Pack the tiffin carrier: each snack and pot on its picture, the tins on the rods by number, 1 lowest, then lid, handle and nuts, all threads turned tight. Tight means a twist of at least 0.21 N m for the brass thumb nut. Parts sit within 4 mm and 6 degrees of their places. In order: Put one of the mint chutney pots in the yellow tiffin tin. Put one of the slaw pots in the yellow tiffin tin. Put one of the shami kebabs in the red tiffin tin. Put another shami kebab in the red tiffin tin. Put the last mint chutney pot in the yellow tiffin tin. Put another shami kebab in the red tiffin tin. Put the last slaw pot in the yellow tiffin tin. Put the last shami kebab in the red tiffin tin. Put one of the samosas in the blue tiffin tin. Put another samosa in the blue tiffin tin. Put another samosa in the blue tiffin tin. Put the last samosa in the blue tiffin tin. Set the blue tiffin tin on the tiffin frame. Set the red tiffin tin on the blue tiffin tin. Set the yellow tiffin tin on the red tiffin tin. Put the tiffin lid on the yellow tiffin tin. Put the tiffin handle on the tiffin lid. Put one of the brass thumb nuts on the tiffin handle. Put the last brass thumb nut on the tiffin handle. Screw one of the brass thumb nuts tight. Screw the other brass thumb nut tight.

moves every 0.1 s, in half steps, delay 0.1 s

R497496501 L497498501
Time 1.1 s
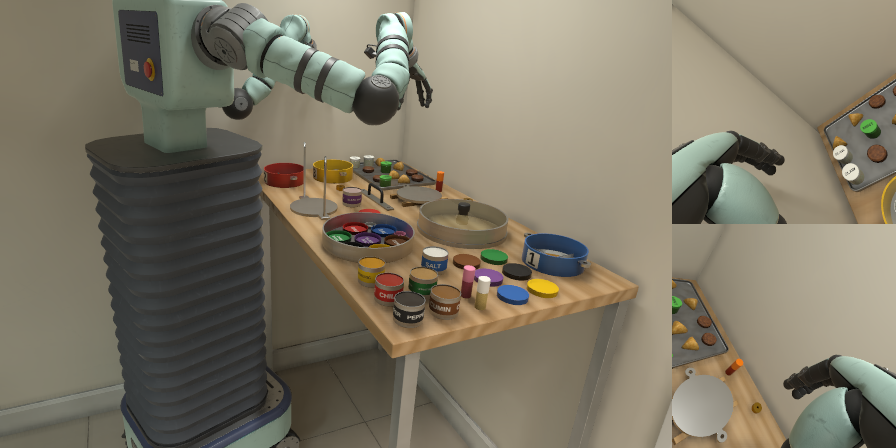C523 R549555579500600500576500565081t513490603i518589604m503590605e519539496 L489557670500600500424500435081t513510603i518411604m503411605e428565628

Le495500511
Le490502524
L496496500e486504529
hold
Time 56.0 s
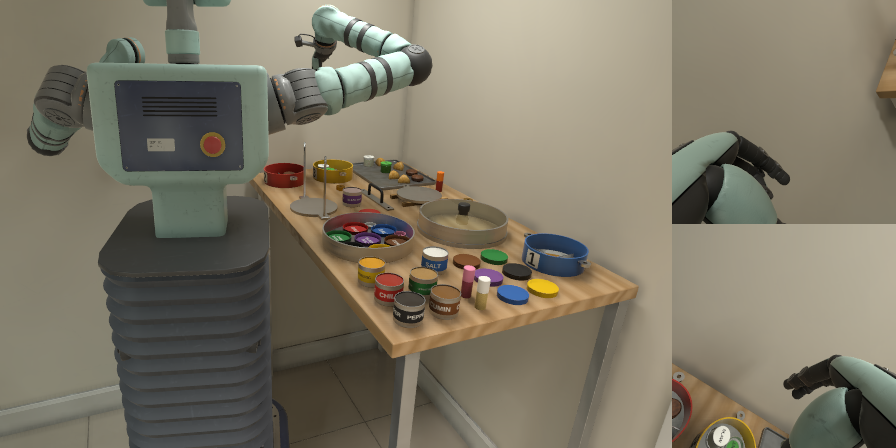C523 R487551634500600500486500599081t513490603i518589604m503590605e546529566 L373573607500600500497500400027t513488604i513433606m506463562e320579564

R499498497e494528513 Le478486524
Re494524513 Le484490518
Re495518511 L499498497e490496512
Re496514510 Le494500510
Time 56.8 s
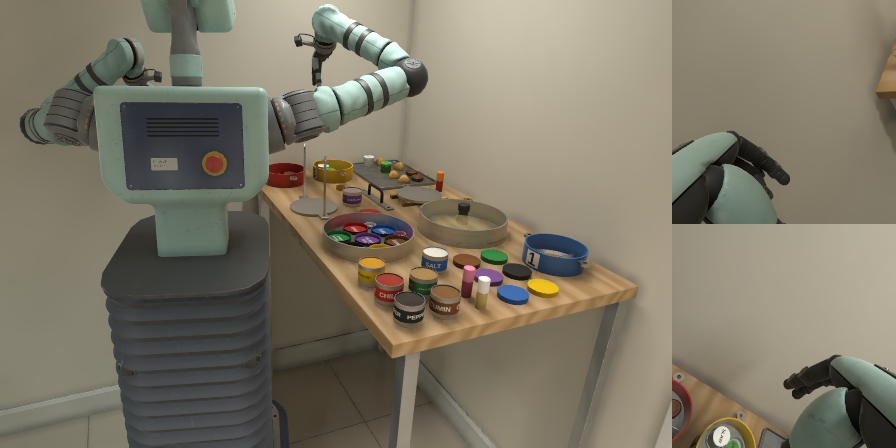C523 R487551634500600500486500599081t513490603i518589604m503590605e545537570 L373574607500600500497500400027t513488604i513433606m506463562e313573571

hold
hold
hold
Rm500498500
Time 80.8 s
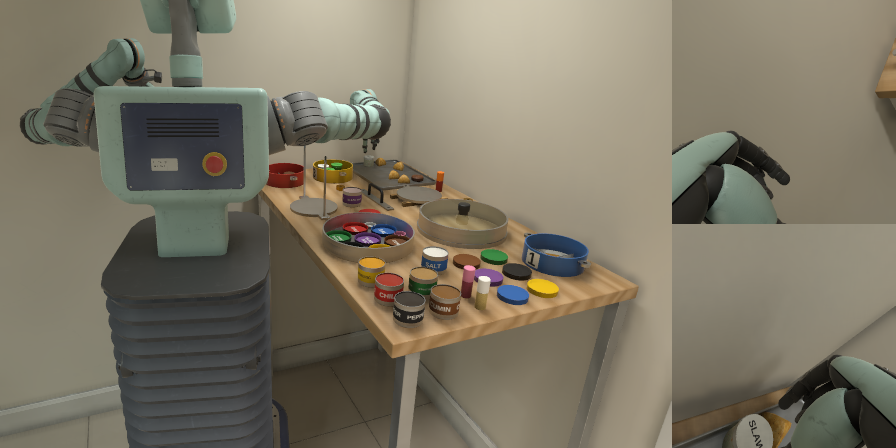C523 R532611689493600505559500581027t512512604i512567605m505537562e527569593 L373574607500600500497500400027t513488604i513433606m506463562e313573571

R497530498502498501500
R499532497
R499526497
R498512496
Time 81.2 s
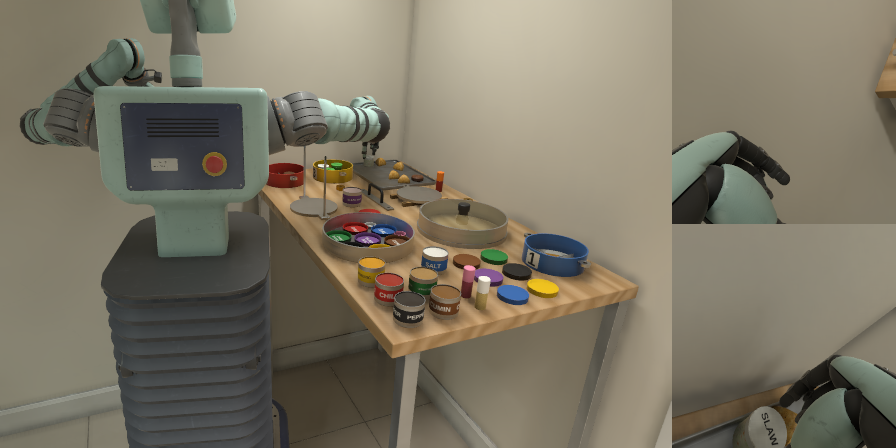C523 R532617689493600505558500581031t512510604i512569605m505537562e526571593 L373574607500600500497500400027t513488604i513433606m506463562e313574571

hold
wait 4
R498496496
hold
hold
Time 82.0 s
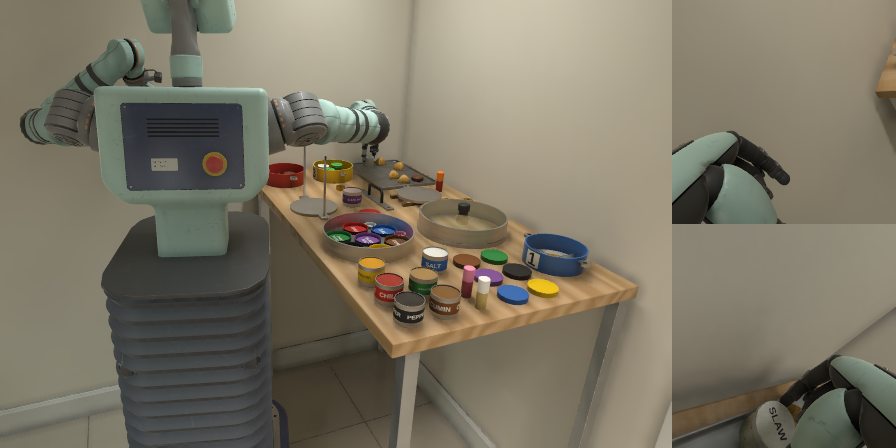C523 R531619689493600506558500581031t512509604i512570605m505537562e526572592 L373574607500600500497500400027t513488604i513433606m506463562e313573571

Rt500503500i500497500
Rt500506500i500495500
hold
Rt500505500i500495500
Rt500504500i500495500
Rt500504500i500495500
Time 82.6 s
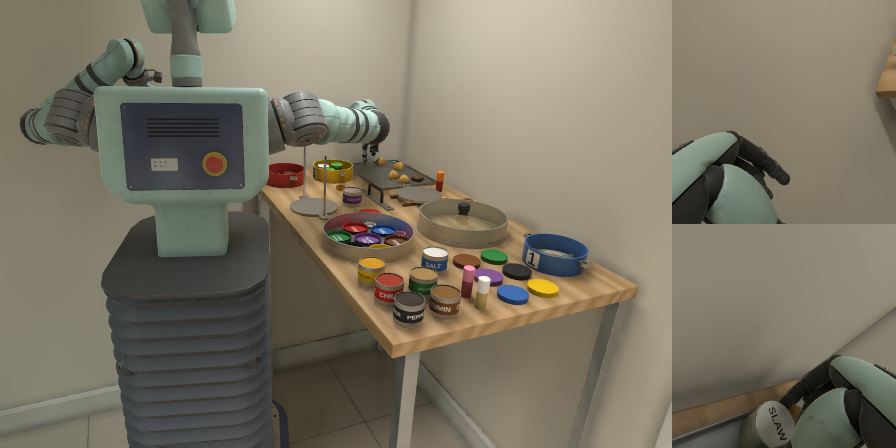C523 R531619689493600506558500581023t512515605i512564605m505537562e526572592 L373574607500600500497500400027t513488604i513433606m506463562e313573571

Rt501501500i501498500
Rt501505499i501495499m500500498
R498494496m500500497
R498482496t500507499i500494499
R497466493t500506499m500500497
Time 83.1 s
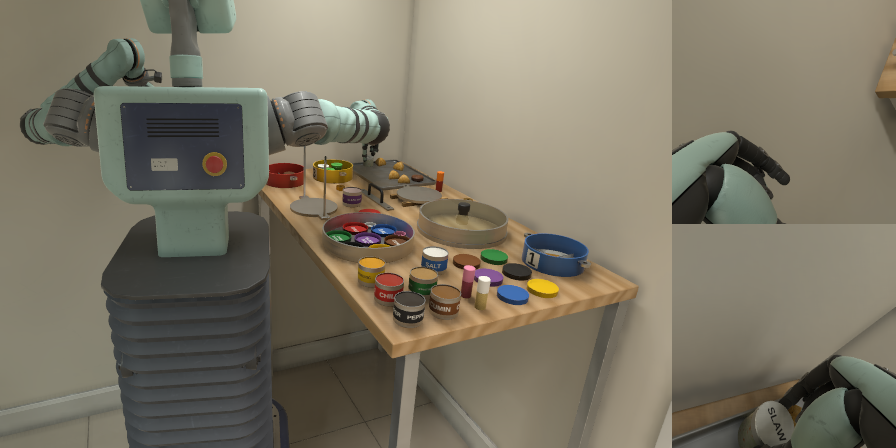C523 R531619689493600506558500581021t513516604i513563605m506537560e526572592 L373574607500600500497500400027t513488604i513433606m506463562e313573571

R488450481500498500500m500500497
R479438466500494500500
R469436448500490500500
R460440435500488500500
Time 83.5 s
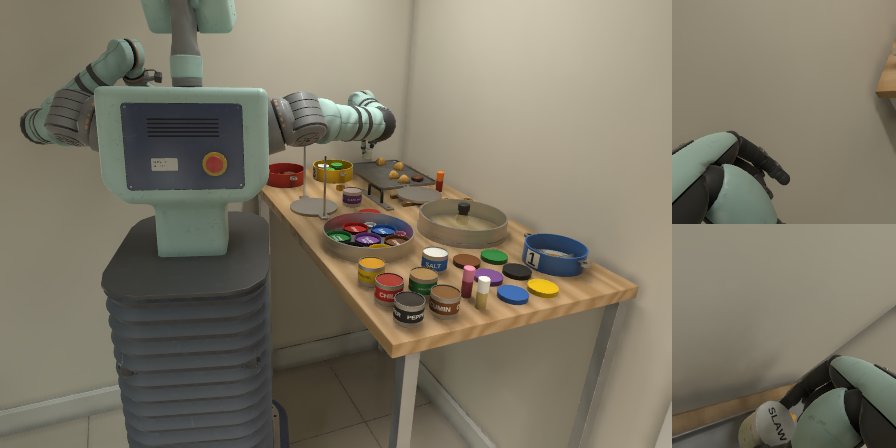C523 R529610685493600506557499582021t513516604i512563605m506537557e531569589 L373574607500600500497500400027t513488604i513433606m506463562e313573571

R456454427498486499500
R452472423497484501500
R450492419499484502500
R448506418499484502500
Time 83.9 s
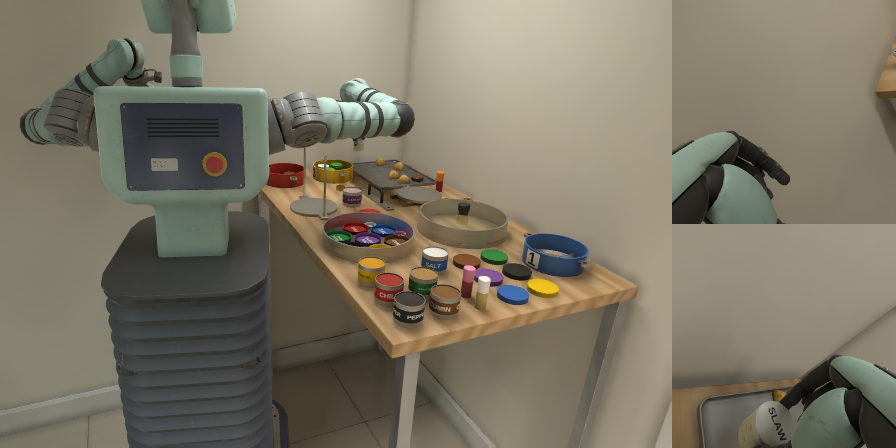C523 R520600670493600505548499588021t513516604i512563605m506537557e542563579 L373574607500600500497500400027t513488604i513433606m506463562e313574571

R452516423497486501500
R460520432497488501500
R470518453499490502500
R480516471499494502500
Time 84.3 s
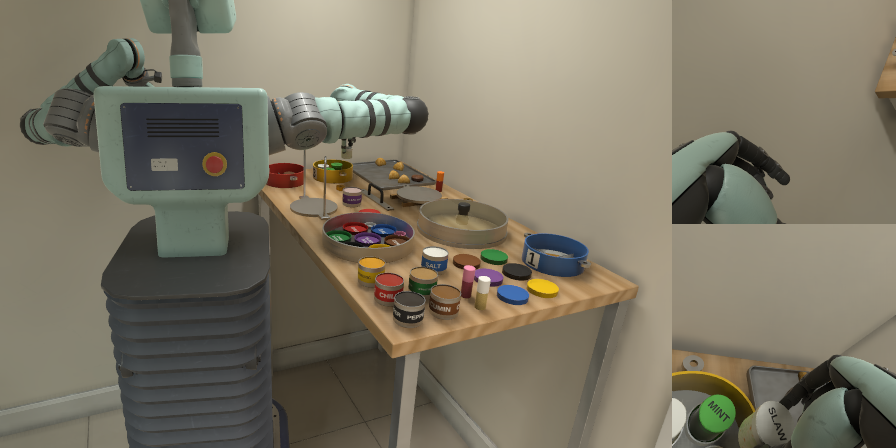C523 R510604654493600504538499592021t513516604i512563605m506537557e548559569 L373574607500600500497500400027t513488604i513433606m506463562e313574571

R491508485
hold
hold
R500512500499500502500
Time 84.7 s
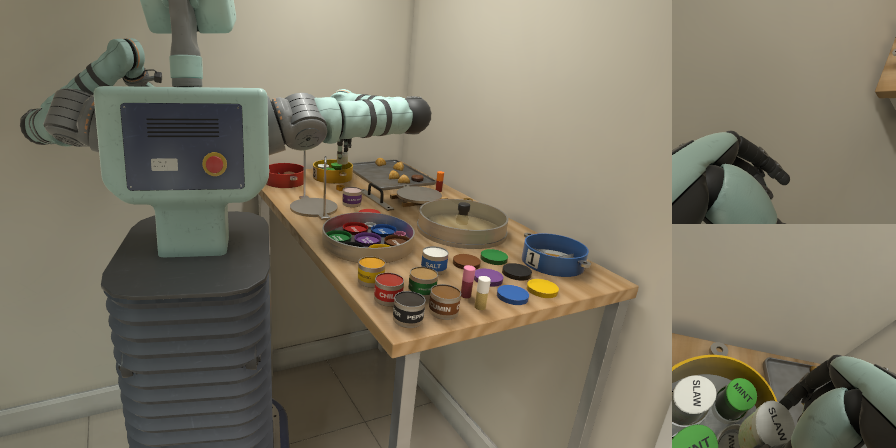C523 R507607650492600503536499593021t513516604i512563605m506537557e549559568 L373574607500600500497500400027t513488604i513433606m506463562e313574571

R502532501
R501542498
R499544497
R499534497
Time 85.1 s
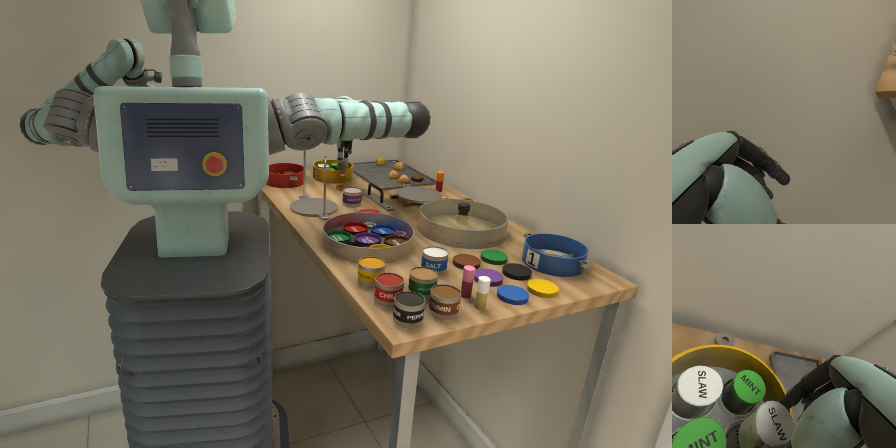C523 R508613651492600503536500593021t513516604i512563605m506537557e549562568 L373574607500600500497500400027t513488604i513433606m506463562e313574571

R499520497
R498508499
hold
R499496497
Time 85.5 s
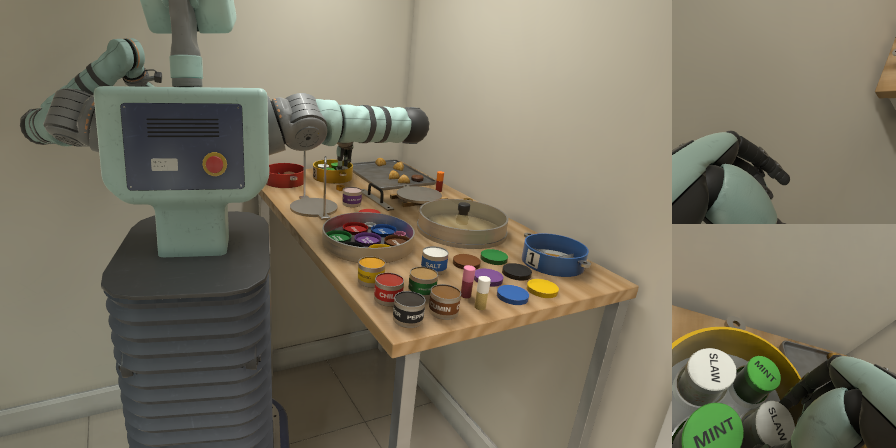C523 R508619651492600503536500593021t513516604i512563605m506537557e548565568 L373574607500600500497500400027t513488604i513433606m506463562e313574571

hold
Rt499504500i501495500m500500499
Rt500501500i500498500
Rt500499500i500501500m500500501
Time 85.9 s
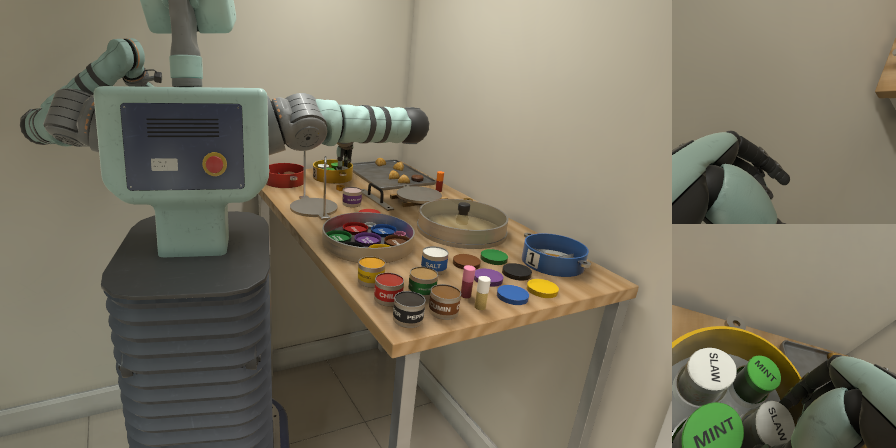C523 R508619651492600503536500593021t513516604i512563605m506537556e548565568 L373574607500600500497500400027t513488604i513433606m506463562e313574571

Ri500502500m500500501
Rt501498500i500502500
Rt500498500i500503500
Rt500497500
Rm500500502
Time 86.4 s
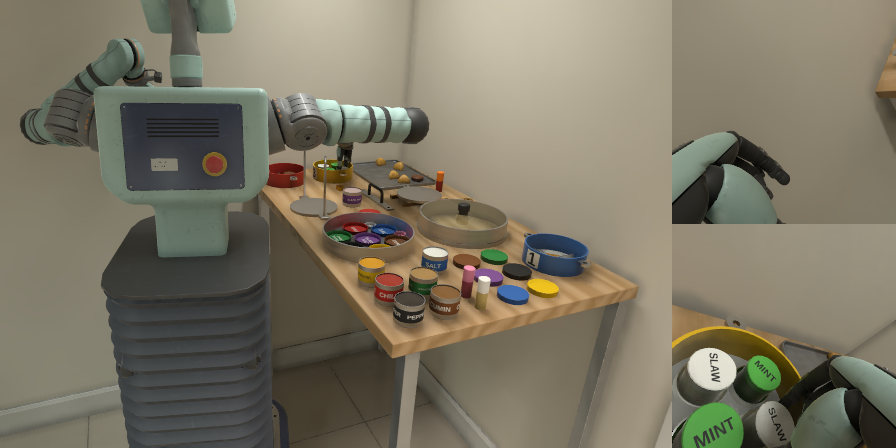C523 R508619651492600503536500593025t513513605i512566605m506537557e548565568 L373574607500600500497500400027t513488604i513433606m506463562e313574571

Rm500500504
Rm500500504
R499494497m500500503
R499478497
R501460498m500500501
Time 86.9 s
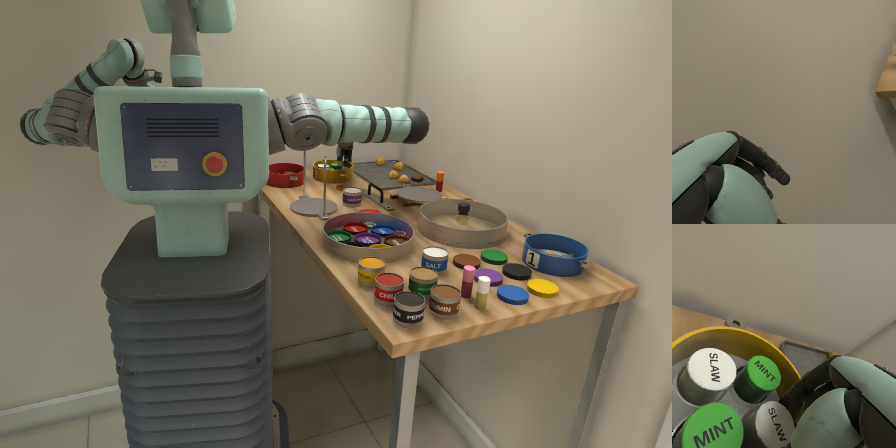C523 R508619651492600503536500593027t512512604i512567605m506536561e548565568 L373574607500600500497500400027t513488604i513433606m506463562e313574571

R508450498500506500500
R515446498500512500500
R530456498502522501500
R543468496501532503500
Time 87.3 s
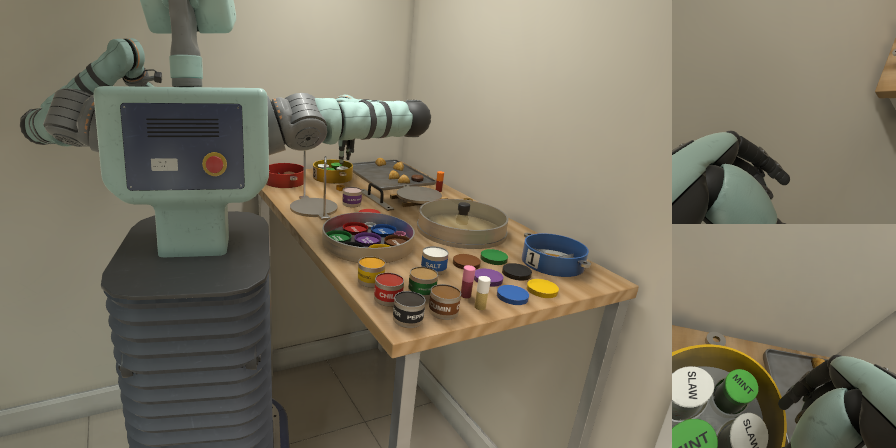C523 R510609651492600503540500592027t512512604i512567605m506536562e549560567 L373574607500600500497500400027t513488604i513433606m506463562e313574571

R550472496501536503500
R552474497502538501500
R553480498502538501500
R552484497500538500500
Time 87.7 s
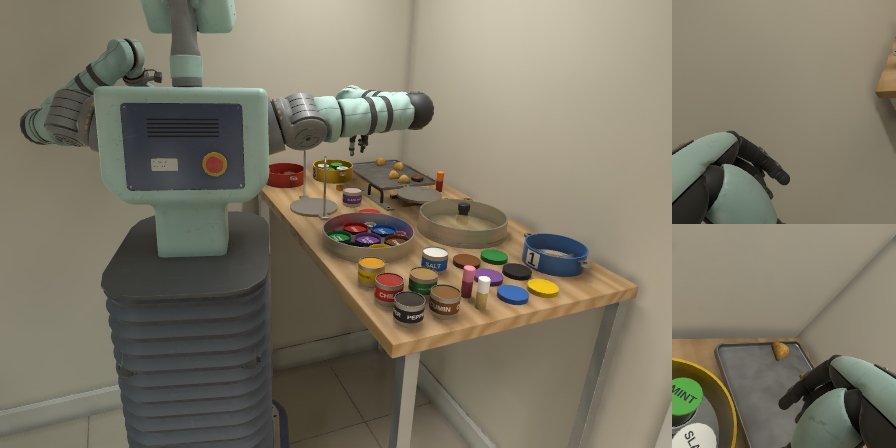C523 R520603651491599507563501578027t512512604i512567605m506536562e550555565 L373574607500600500497500400027t513488604i513433606m506463562e313574571

R551488494501538498500
R553492495503538499500
R552494497502538501500
R550496496502538501500
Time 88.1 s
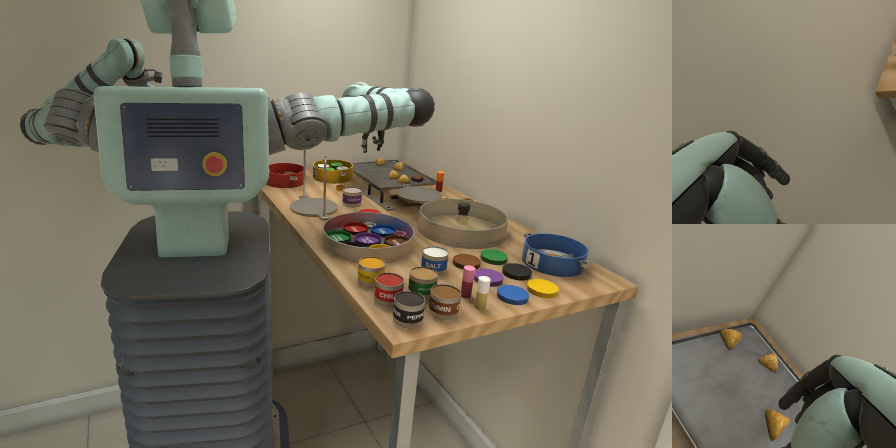C523 R532601651493599510583500556027t512512604i512567605m506536562e550553565 L373574607500600500497500400027t513488604i513433606m506463562e313574571

R550498496503538499500
R552498497503536499500
R552498497501536498500
R550500496501538498500
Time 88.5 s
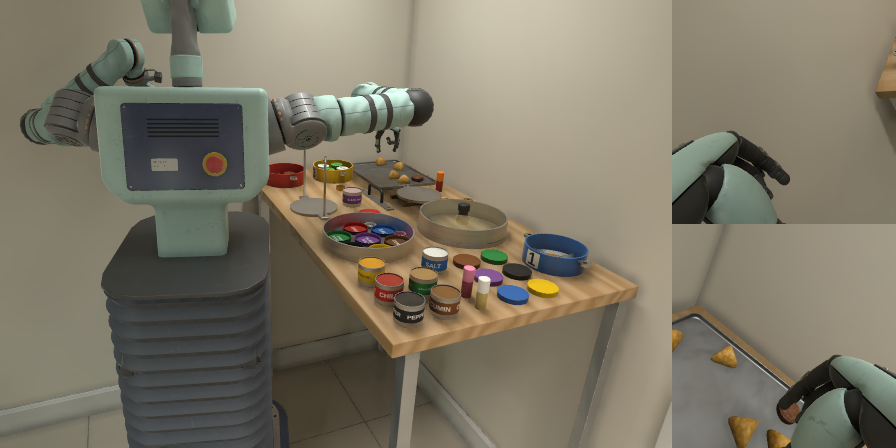C523 R544602651495599513595501530027t512512604i512567605m506536562e549554566 L373574607500600500497500400027t513488604i513433606m506463562e313574571

R549506498503538499500
R550516496503538499500
R550526496503538499500
R549534498503538499500
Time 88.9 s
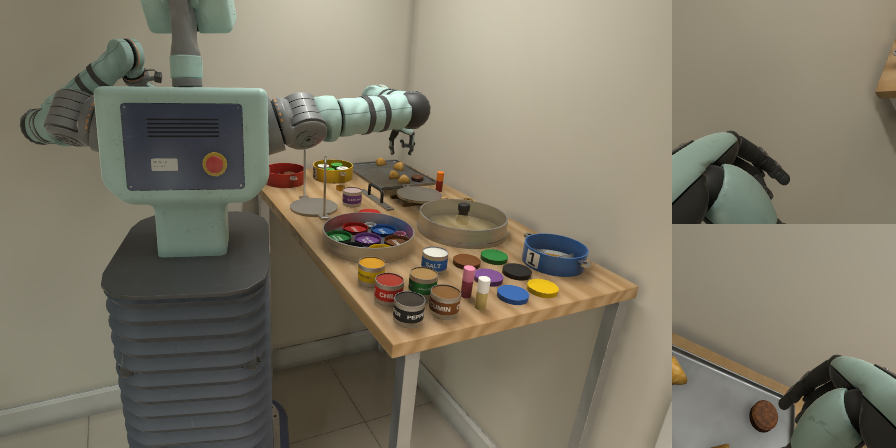C523 R556604650499599515600501501027t512512604i512567605m506536562e548556569 L373574607500600500497500400027t513488604i513433606m506463562e313574571

R547538496501536498500
R543534496502532497500
R533524497502524497500
R519514496501516498500
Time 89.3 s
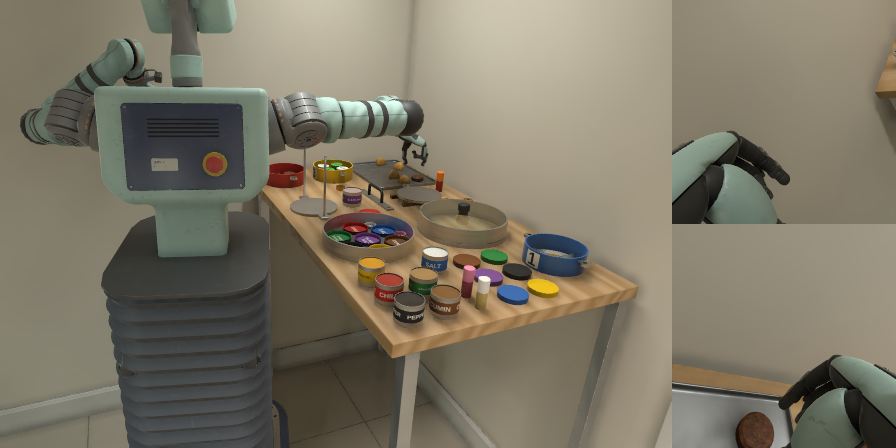C523 R567613650504599516597501474027t512512604i512567605m506536562e545562574 L373574607500600500497500400027t513488604i513433606m506463562e313574571

R507504497
hold
hold
hold
hold
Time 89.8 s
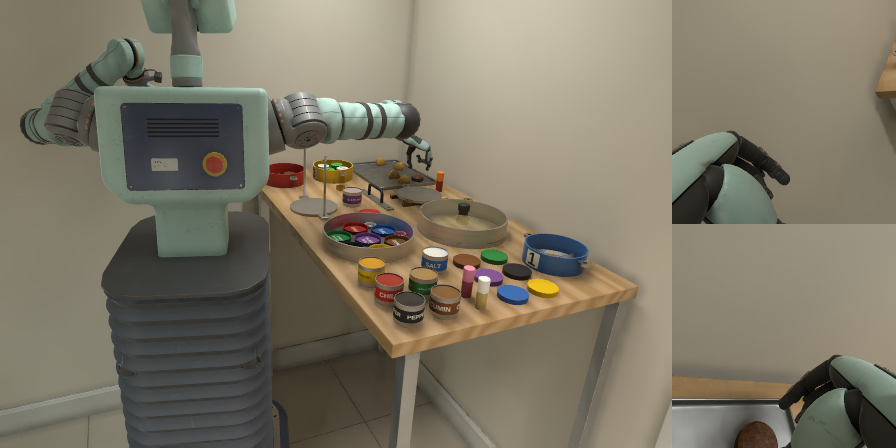C523 R570615650505598516594500467027t512512604i512567605m506536562e544564576 L373574607500600500497500400027t513488604i513433606m506463562e313574571

Re498488503
Re496470510
Re495464511
Re494466510
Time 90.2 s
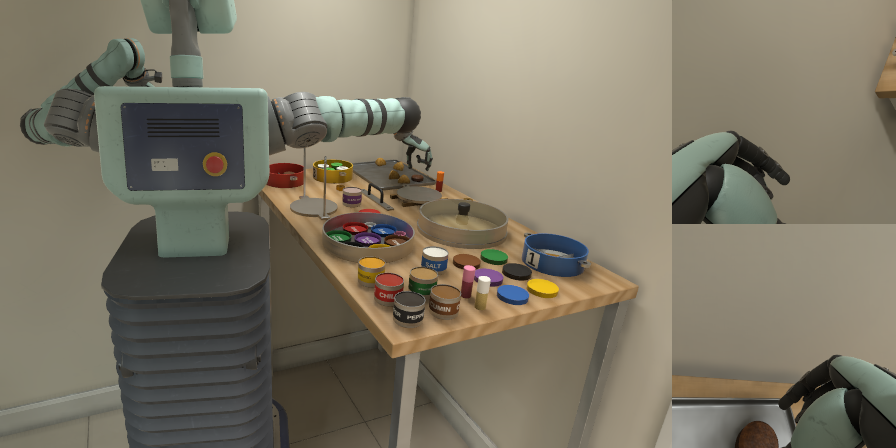C523 R570615650506598516595500467027t512512604i512567605m506536562e544560576 L373574607500600500497500400027t513488604i513433606m506463562e313574571

Re491468514
Re489464514
Re489472514
Re487472518
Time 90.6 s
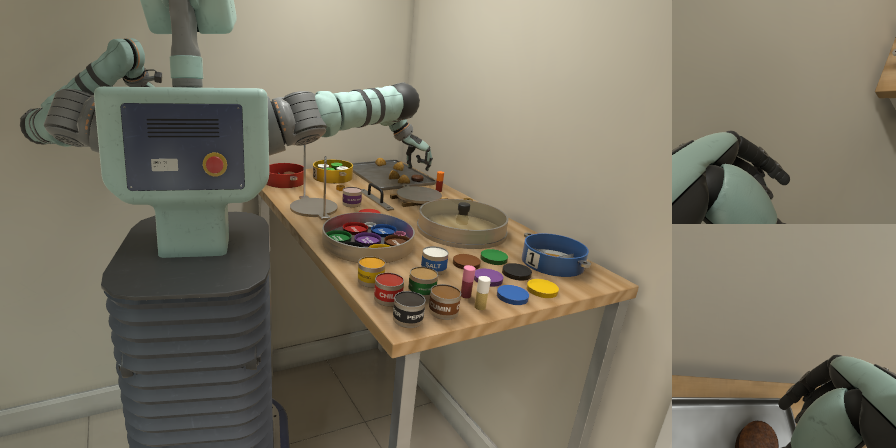C523 R570615650506598517595500467027t512512604i512567605m506536562e542552578 L373574607500600500497500400027t513488604i513433606m506463562e313573571

R499496497e485472517
Re484472514
Re482472517
Re481474519
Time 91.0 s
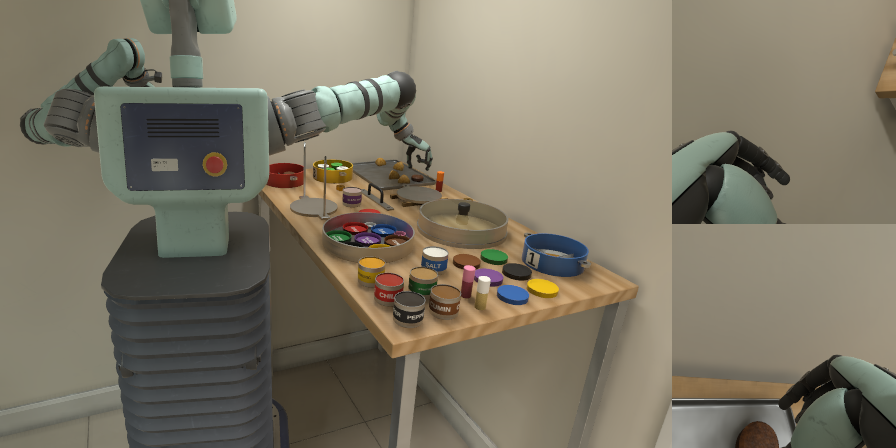C523 R570615650505598517595500467027t512512604i512567605m506536562e540545580 L373574607500600500497500400027t513488604i513433606m506463562e313573571

Re483480515
hold
hold
hold
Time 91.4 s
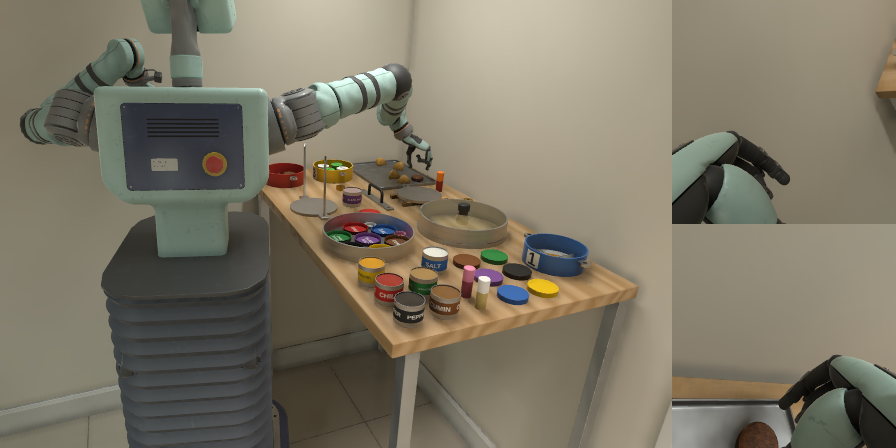C523 R570615650505598517595500467027t512512604i512567605m506536562e537541582 L373574607500600500497500400027t513488604i513433606m506463562e313573571

hold
R497506498t500497500i500503500
R497516498500502500500
R497524498
R498528496
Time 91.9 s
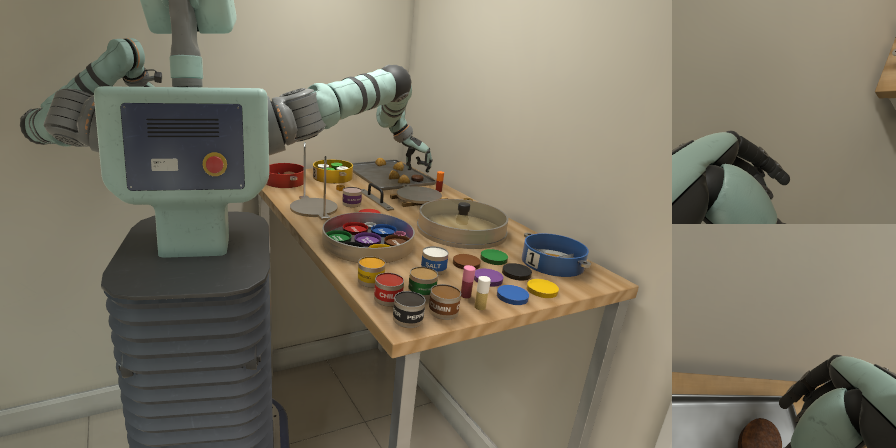C523 R570617650505599516594500467030t512510604i512569605m506536562e537542583 L373574607500600500497500400027t513488604i513433606m506463562e313574571

R499522497501500498500
R499512497
hold
R498498496
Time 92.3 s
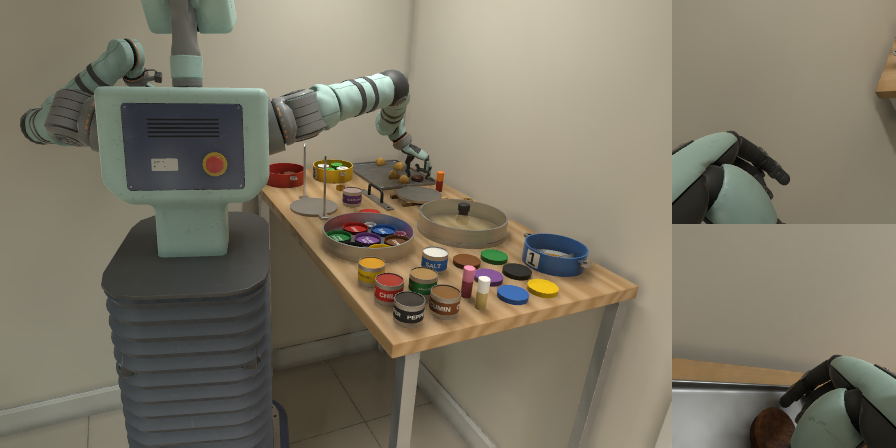C523 R570623650506598516594500467031t512509604i512570605m506536562e536545585 L373574607500600500497500400027t513488604i513433606m506463562e313573571

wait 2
Rt500503500i500498500
Rt500506500i500495500
hold
Rt500505500i500495500
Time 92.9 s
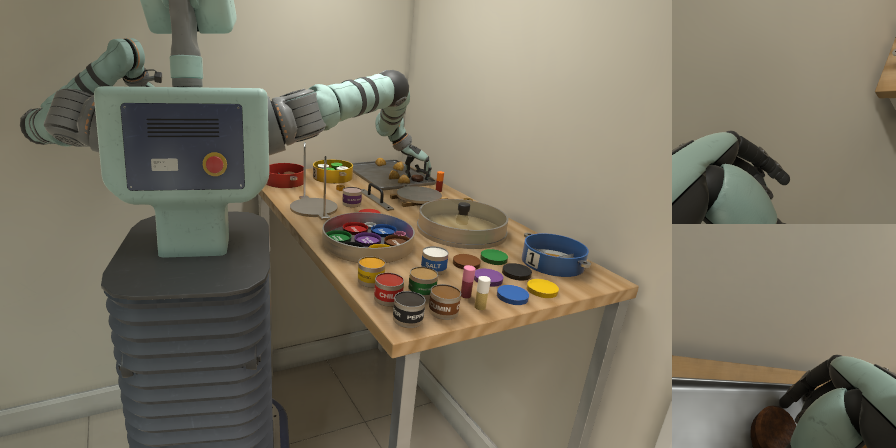C523 R570623650506598517594500467028t512511604i512568605m506536562e536545585 L373574607500600500497500400027t513488604i513433606m506463562e313574571

Rt500504500i500494500
Rt500501500i500497500
Rt500503499i501496499
Rt500505499i501495499m500500498
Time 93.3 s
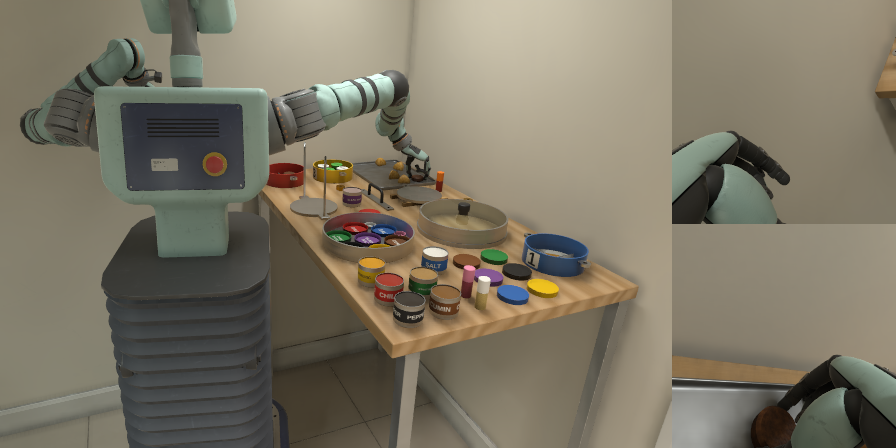C523 R570623650506598517594500467023t512514605i512563606m506536562e536545585 L373574607500600500497500400027t513488604i513433606m506463562e313574571

R498492499t501507499i501494499m500500497
R497478498
R490460496500498500500m500500497
R468438494500488500500m500500497
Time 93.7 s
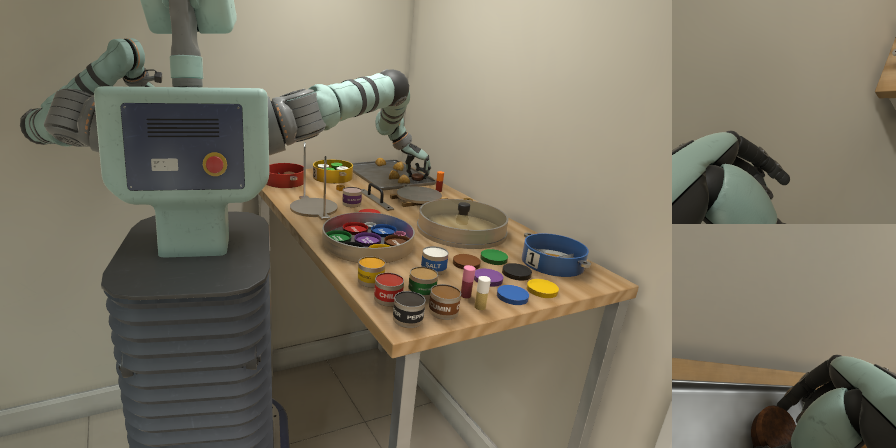C523 R570622650506598516594500467022t513515604i513563605m506536559e536544584 L373574607500600500497500400027t513488604i513433606m506463562e313574571

R445424494500478500500
R427426492500472500500e510454469
R414436491500468500500
R405456493500464500500
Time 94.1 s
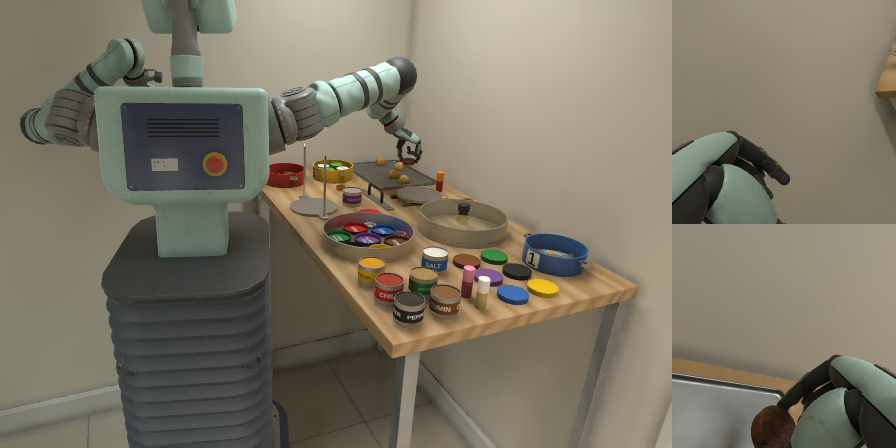C523 R561609650504598517597500478022t513515604i513563605m506537557e540535577 L373574607500600500497500400027t513488604i513433606m506463562e313573571

R403476493499462502500
R402488490499462502500
R402490490500462500500
R401492492500462500500
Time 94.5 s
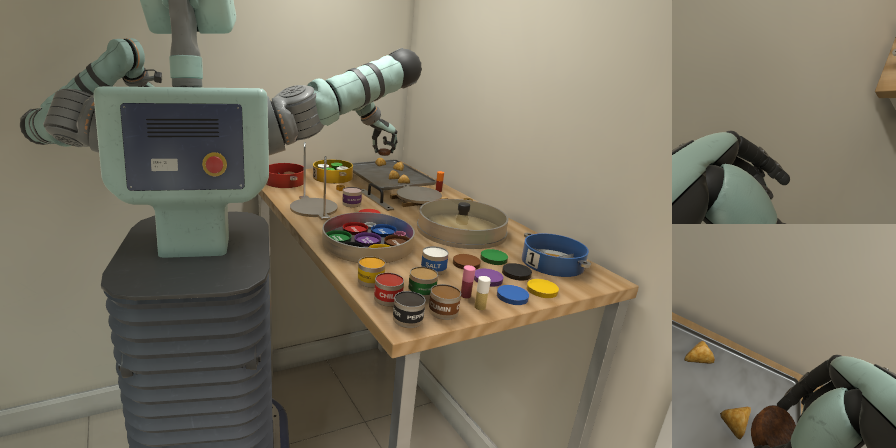C523 R538602648499598518600500509022t513515604i513563605m506536557e541531573 L373574607500600500497500400027t513488604i513433606m506463562e313574571

R399494491499462502500
R399496491499462502500
R401496492499462502500e478488524
R402498490499462502500
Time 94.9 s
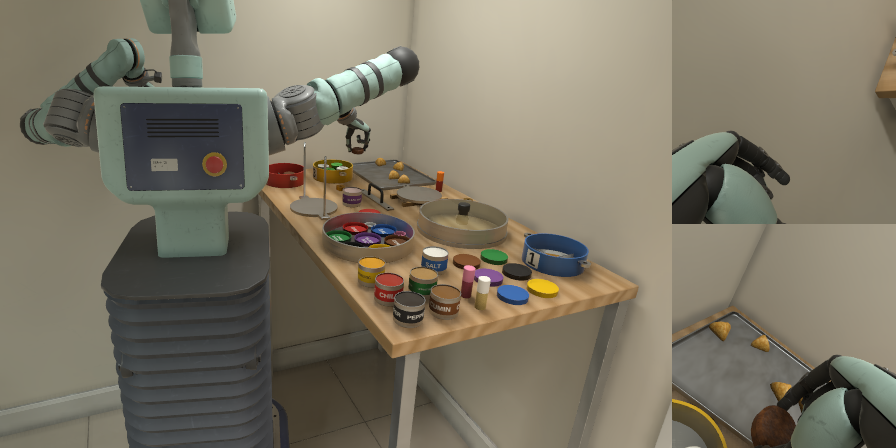C523 R516601647494598517593499537022t513515604i513563605m506536557e539530575 L373574607500600500497500400027t513488604i513433606m506463562e313574571

R404498492500462500500
R404498492500464500500
R404500492499464502500
R404500492499462502500
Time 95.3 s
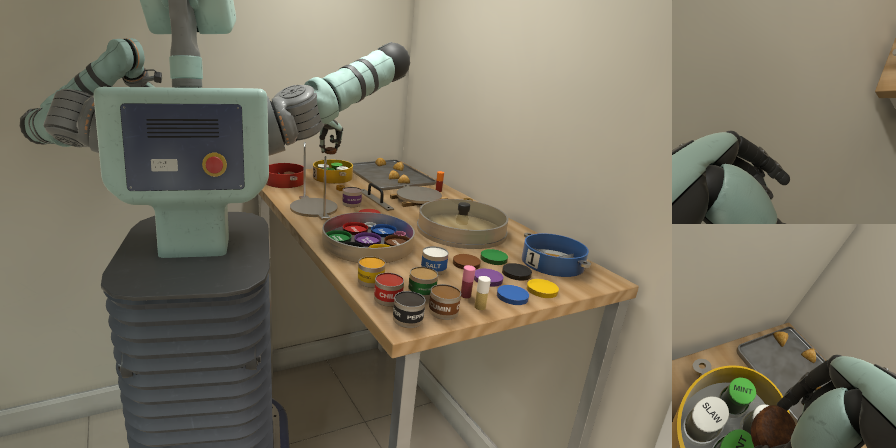C523 R494601645490598514579499562022t513515604i513563605m506536557e534528581 L373574607500600500497500400027t513488604i513433606m506463562e313573571

R404502492499462502500
R404510492500462500500
R404518492500462500500e455508542
R407528494501464503500e452516543
